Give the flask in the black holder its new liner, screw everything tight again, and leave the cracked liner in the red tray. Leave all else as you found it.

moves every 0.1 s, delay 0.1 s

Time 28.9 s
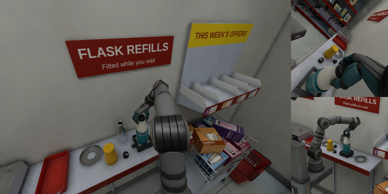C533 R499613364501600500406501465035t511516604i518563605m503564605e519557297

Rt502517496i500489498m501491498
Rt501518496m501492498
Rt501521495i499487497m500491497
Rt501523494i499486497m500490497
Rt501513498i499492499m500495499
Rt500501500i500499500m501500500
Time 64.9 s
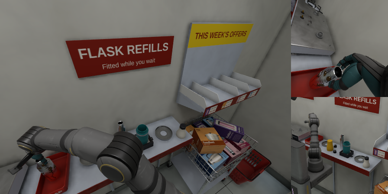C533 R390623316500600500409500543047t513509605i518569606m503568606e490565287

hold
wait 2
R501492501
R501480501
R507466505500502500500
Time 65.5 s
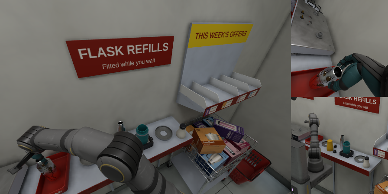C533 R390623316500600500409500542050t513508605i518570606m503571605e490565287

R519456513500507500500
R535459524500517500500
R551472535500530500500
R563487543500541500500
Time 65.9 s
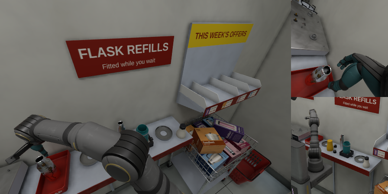C533 R396611320500600500414500550050t513508605i518570606m503571605e494562286

R569497548500548500500
R573501550500551500500
R573503551500552500500
R574504551500552499500
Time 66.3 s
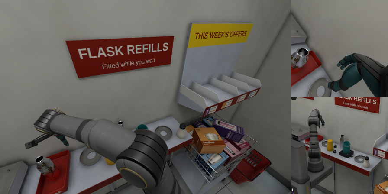C533 R415610334500600500447500585050t513508605i518570606m503571605e503557282

R574504551500553499500
R574504551500553499500
R573504551500553499500
R573504551500550499500
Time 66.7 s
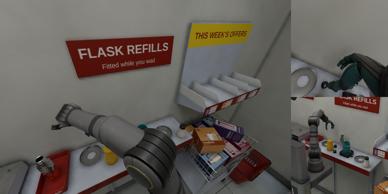C533 R437611349500600500498500600050t513508605i518570606m503571605e507555281

R572504551500545499500
R565503545501534499500
R554503537501521500500
R539502526
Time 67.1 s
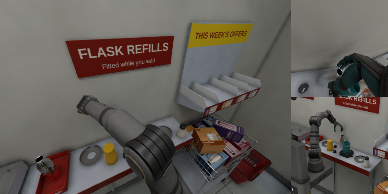C533 R458612364500600500542500591050t513508605i518570606m503571605e506556285

R524501516500504500500
hold
R505500504
R502500502
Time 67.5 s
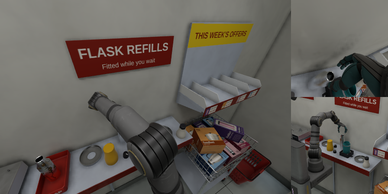C533 R466612369500600500547500588050t513508605i518570606m503571605e507556286

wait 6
R500500500
hold
hold
R501512500
R501524500
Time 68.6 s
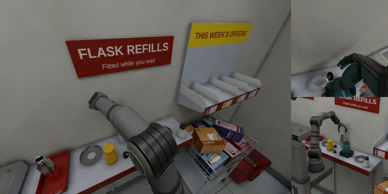C533 R466612369500600500547500588050t513508605i518570606m503571605e508556286

R502534500
R501536500
R501527500
hold
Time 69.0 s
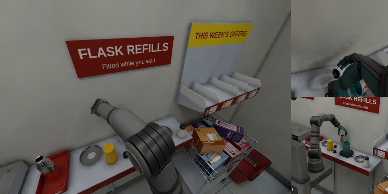C533 R466622369500600500547500588050t513508605i518570606m503571605e506556287

hold
hold
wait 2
Rt500505500i500495500m500495500
hold
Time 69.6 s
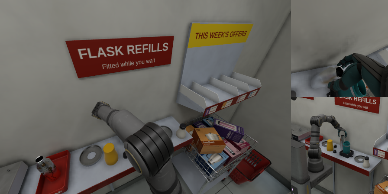C533 R466624369500600500547500588050t513508605i518570606m503571605e506557287

Ri500495500m500495500
Rt500504500i500495500m500495500
Rt500504500i500494500m500495500
Rt500504500i500494500m500495500
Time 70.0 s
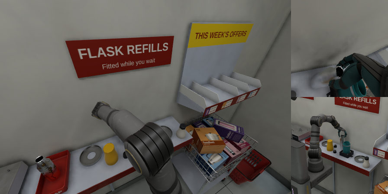C533 R466624369500600500547500588039t513513605i518564606m503565605e506557287

Rt500504500i500494500m500495500
Rt500504500i500494500m500495500
Rt500505500i500494500m500495500
Rt500500499i500499500m500495500
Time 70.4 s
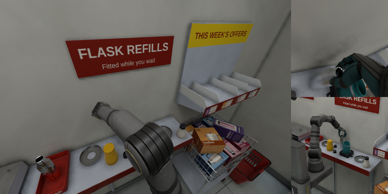C533 R466624369500600500547500588029t513517605i518557606m503559605e506557287

Rm500495500
Rt500508498i499493498m500499499
Rt501519496i499487496m501497498
Rt502523495i499485496m501496498
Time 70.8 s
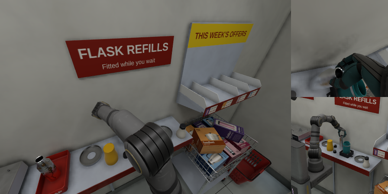C533 R466624369500600500547500588027t513516604i518556606m503555606e506557287

R501495501m501495498
R501485501i499485495m500494498
R501470501500496500500t502521494
R500453501500489500500i499484494
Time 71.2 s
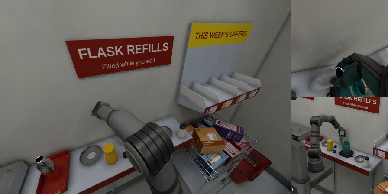C533 R466623369500600500547500588025t513519604i518555606m504556605e506556287

R502439500500480500500t503523493i499483494m500493497
R505429500500472500500t503526492i499482493m501492497
R513425499500466500500t504528491i498481493
R523427497500463500500
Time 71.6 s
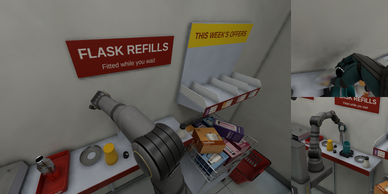C533 R466608369500600500533500594024t512519604i519555606m503556605e512554284

R538435495500461500500m500492497
R553449493500461500500
R563464492501461500500
R568477491501463500500
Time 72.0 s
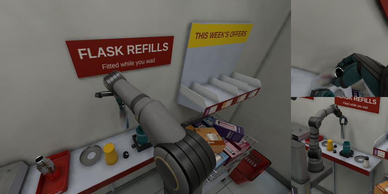C533 R475588368500600499494501600024t512519605i518555606m503556605e523552278

R561490492501469500500
R548501494500478500500
R532507496500487500500
R518507499
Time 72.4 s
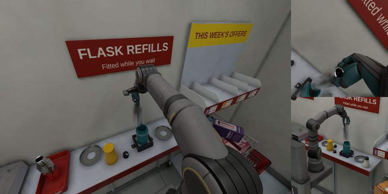C533 R494582365500600500461500592024t512519605i518555606m503556605e534552270

R509505500500497499500
hold
hold
hold
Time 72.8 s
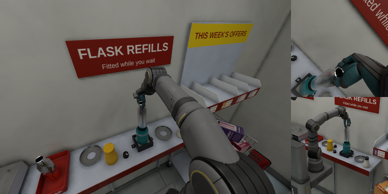C533 R498584364500600500456500590024t512519605i518555606m503556605e536552269

hold
R499503500
R498507499
R498512499
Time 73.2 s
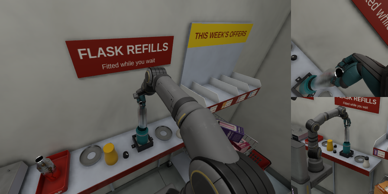C533 R498585364500600500456500590024t512519605i518555606m503556605e536552269

R499515499
R500516500
R500515501t505528490i499480492
hold
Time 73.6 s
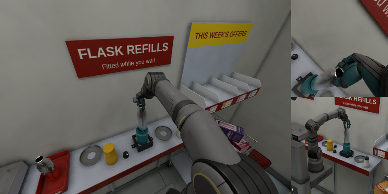C533 R498589364500600500456500590024t512519605i518555606m503556605e536552268

R500506501
hold
hold
hold
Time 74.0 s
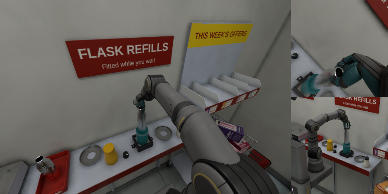C533 R498591364500600500456500590023t513519604i520555606m503556605e536552268

R500510501
R501522501
R501534501
R501541501
R501544501
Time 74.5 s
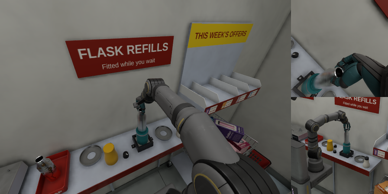C533 R498596364500600500456500590023t513519604i520555606m503556605e537552268

R501545501
R501541501t506527491
R501535501
R501527501
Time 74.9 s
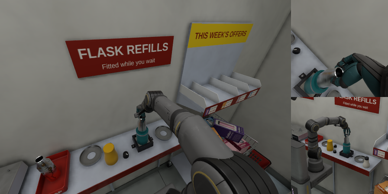C533 R498610364500600500456500590023t513519605i520555606m503556605e536552268

R501519501
R500511501
R500505501
hold
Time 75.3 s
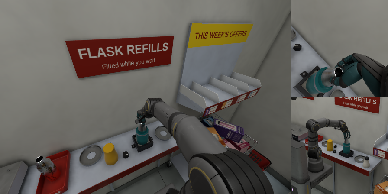C533 R499617364500600500456500590023t515519605i520555606m503555605e535552269

Rt502528490
hold
hold
Rt502514497i498489497m500497499
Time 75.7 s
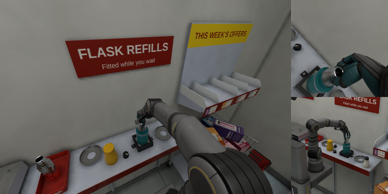C533 R498617364500600500456500590023t515519605i520555606m503555605e535552270

Rt501500500i500500501m500499500
Rt501499500i500501500m500501500
Rt501499500i500501500m500502500
Rt500499500i500502499m500502500
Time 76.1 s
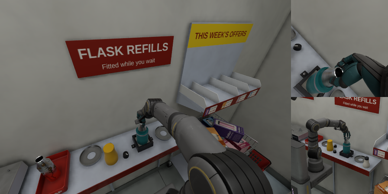C533 R498617364500600500456500590026t515517605i521556607m503556605e535552270

Rt500498500i500503500m500503500
Rt499493499i500510499m500508500
Rt499490499i498514499m500513500
Rt498490499i498514499m500514500
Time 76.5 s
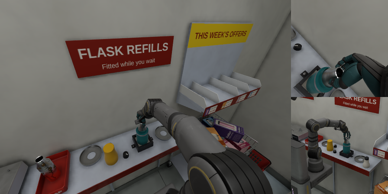C533 R498617364500600500456500590037t515513605i521563606m503562605e535552270

Rt499493500i498509500
Rt499497500
Ri499501500
hold
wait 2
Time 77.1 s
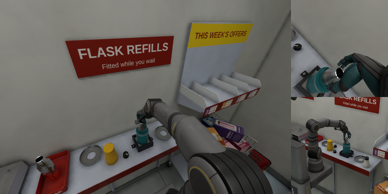C533 R498617364500600500456500590056t513505604i518574605m503573605e535552270

hold
R500494501
R500482501
R509471503500501500500
R526465506500502500500e511502495
R546471511500505500500
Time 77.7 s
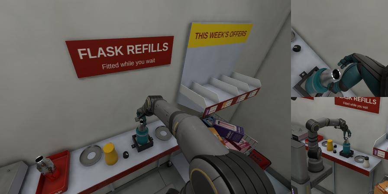C533 R499612365500600500456500590056t513505604i518574605m503573605e536552269

R563483515500508501500
R573496518500511500500
R578504519500512500500
R580509519500513500500
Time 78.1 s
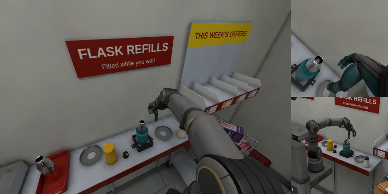C533 R517607369500600500463500593056t513505604i518574605m503573605e538553268

R581511519500513500500
R581516519500513500500
R580520518500513499500
R575526518500512498500
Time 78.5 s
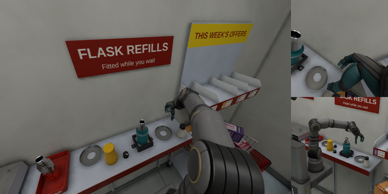C533 R541611374499600499476500597056t513505604i518574605m503573605e535552273

R568535517501511498500
R555541514501509499500
R538543510
R522536505
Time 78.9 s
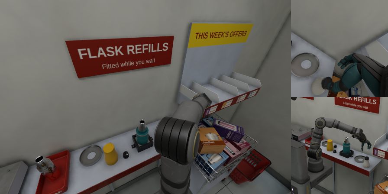C533 R561621379500600499487501599056t513505604i518574605m503573605e522555292

R510523502
R503513501
hold
hold
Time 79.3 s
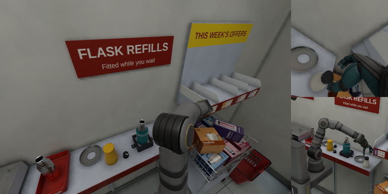C533 R565628380500600500488500599056t513505604i518574605m503573605e522557299

hold
hold
R500510500
R500521500
R500533500
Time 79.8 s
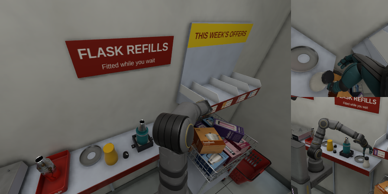C533 R565629380500600500488500599056t513505604i518574605m503573605e522557299

R500539500
R500539500
R500536500
R500525500
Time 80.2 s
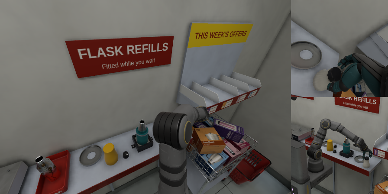C533 R565639380500600500488500599056t513505604i518574605m503573605e522559303

hold
hold
hold
hold
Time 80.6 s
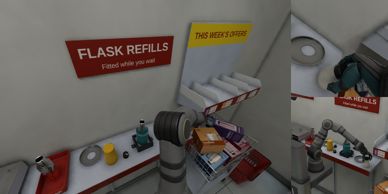C533 R565646380500600500488500599056t513505604i518574605m503573605e523561306

hold
Rt500507500i500495500m500495500
hold
Ri500495500m500495500
Rt500505500i500495500m500495500
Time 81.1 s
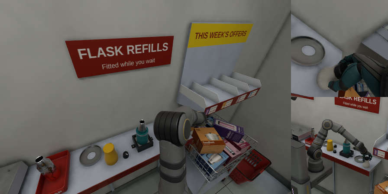C533 R565646380500600500488500599047t513510604i518570605m503569605e523561306

Rt500504500i500495500m500495500
Rt500504500i500495500m500495500
Rt500504500i500495500m500495500
Rt500499500i500501500m500498500
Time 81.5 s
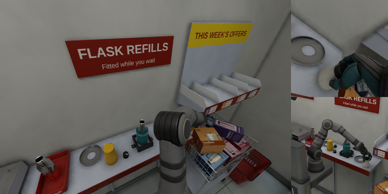C533 R565646380500600500488500599039t513513604i518565605m503564605e523561306

Rt500508499i500495499
Rt501518497i500489498m501496499
Rt502526494i499484497m501493498
Rt502524494
R500495500t502524493i499483496m500490497
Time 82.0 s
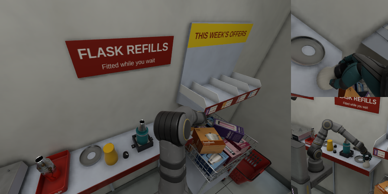C533 R565646380500600500488500599036t513515604i518564605m503564605e523561306

R500485500
R499469500
R499451500500498500500t502524494e497490481
R499436501500489500500e500490481
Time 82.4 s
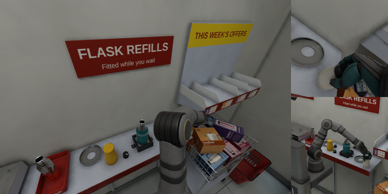C533 R565643380500600500488500599035t513516604i518564605m503563605e523560304

R499424501500475500500e507494490
R493420499500462500500e512498498
R483419495500453500500e513501503
R467426491500450500500
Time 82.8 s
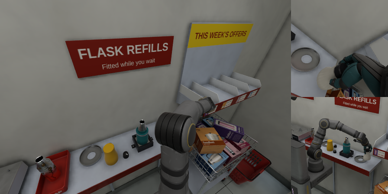C533 R564622380500600500470500595035t513515604i518563605m503563605e524558300

R451435488500448500500
R437448485500448500500
R427460483500447500500
R421471482500447501500
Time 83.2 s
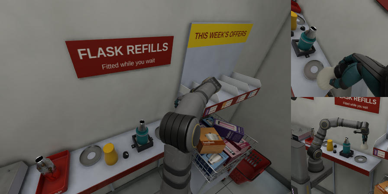C533 R552601377501600500426500568035t513515604i518563605m503563605e526558300

R417478481500447501500
R416483481500448501500
R414486481500448501500
R416492481499448501500
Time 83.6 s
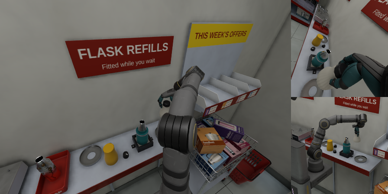C533 R529593371501600500402501520035t513515604i518563605m503563605e524557299

R418501482499448501500e476509513
R433517485499450500500e476512516
R455536490500455501500e478513517
R477546495500465501500
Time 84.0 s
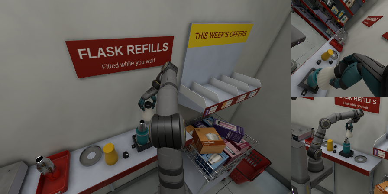C533 R504592366501600500406501467035t513515604i518563605m503563605e517559302

R492545498500478501500
R498534499
R500521500
R500511500
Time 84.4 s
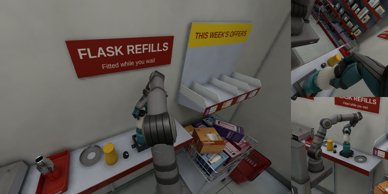C533 R499605364500600500420500440035t513515604i518563605m503563605e514562305

hold
hold
hold
hold
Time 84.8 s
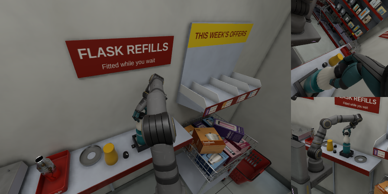C533 R499608364500600500421500439035t513515604i518563605m503563605e513562305

R502505499
R504510498
R504513498
R502512499
R501508500
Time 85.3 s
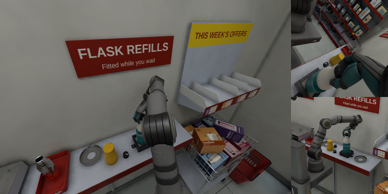C533 R499610364500600500421500439035t513515604i518563605m503563605e513562304

hold
hold
hold
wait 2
R501502501500516500500
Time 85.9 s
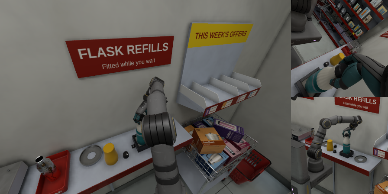C533 R499612364500600500421500439035t513515604i518563605m503563605e513562304

R500502501500533500500
R500502501499553500500
R500502501499566500500
R500502502499573500500
